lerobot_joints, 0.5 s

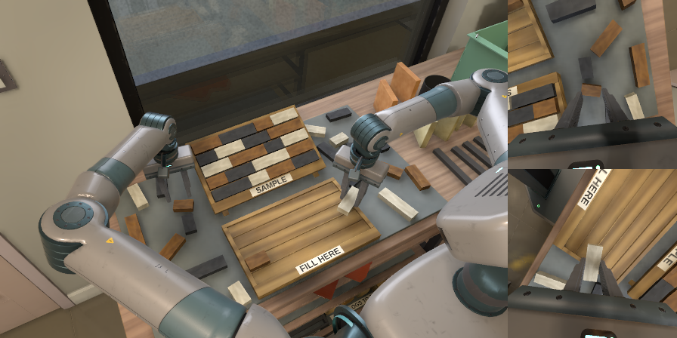R joints 87 41 -91 132 -94 89 -27, 447 -163 87, 0 -1 -100, 89 46 0, 33. L joints 99 37 -109 84 99 -78 34, 687 268 90, -2 0 -100, 17 99 -1, 48. Torso joints 639. Base. Camera 13 346 957, 58 -28 -77, -45 -89 -2
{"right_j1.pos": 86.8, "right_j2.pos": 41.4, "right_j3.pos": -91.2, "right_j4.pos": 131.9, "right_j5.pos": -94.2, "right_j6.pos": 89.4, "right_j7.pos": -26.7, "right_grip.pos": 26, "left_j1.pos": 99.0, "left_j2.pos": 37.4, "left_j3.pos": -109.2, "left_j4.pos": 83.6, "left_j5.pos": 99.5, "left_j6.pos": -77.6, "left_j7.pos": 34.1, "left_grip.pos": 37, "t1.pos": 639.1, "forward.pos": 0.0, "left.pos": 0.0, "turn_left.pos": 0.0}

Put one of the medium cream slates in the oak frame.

{"right_j1.pos": 85.3, "right_j2.pos": 37.7, "right_j3.pos": -90.4, "right_j4.pos": 129.1, "right_j5.pos": -95.2, "right_j6.pos": 89.7, "right_j7.pos": -1.2, "right_grip.pos": 0, "left_j1.pos": 92.4, "left_j2.pos": 25.1, "left_j3.pos": -106.6, "left_j4.pos": 49.2, "left_j5.pos": 102.0, "left_j6.pos": -79.8, "left_j7.pos": 9.2, "left_grip.pos": 37, "t1.pos": 639.0, "forward.pos": 0.1, "left.pos": 0.1, "turn_left.pos": 0.0}
